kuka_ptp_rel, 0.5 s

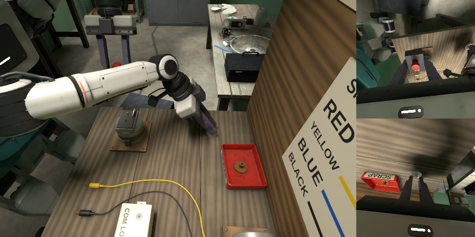R joints 94 -16 -109 37 -97 58 -128, 687 102 33, 55 8 -83, -14 99 0, 20. L joints -47 125 65 119 125 -70 -26, 381 145 160, 5 -36 -93, 99 13 0, 50. Torso joints 267. Base. Camera 664 -322 516, -14 67 -73, 98 19 -1

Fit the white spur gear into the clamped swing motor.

R: PTP_REL {A1 -0.68, A2 0.05, A3 -0.42, A4 0.01, A5 -0.45, A6 -0.71, A7 0.55}
R: GRIP(0.0)
L: GRIP(40.3)
